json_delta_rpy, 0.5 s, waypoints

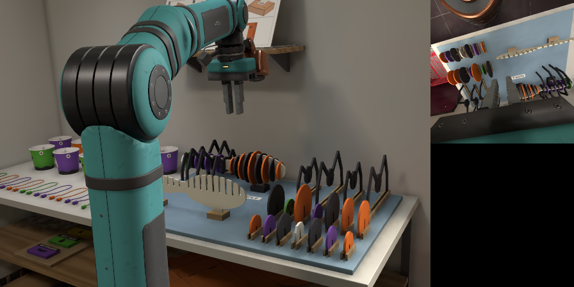R 594 160 305, 6 0 -100, -1 100 0, 18. Camera -346 -433 475, 80 56 -22, 56 -83 -6

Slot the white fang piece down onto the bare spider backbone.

{"arm": {"position": {"x": -63.1, "y": -157.5, "z": -141.6}, "rotation": {"roll": 0.3, "pitch": -9.8, "yaw": 0.6}}}
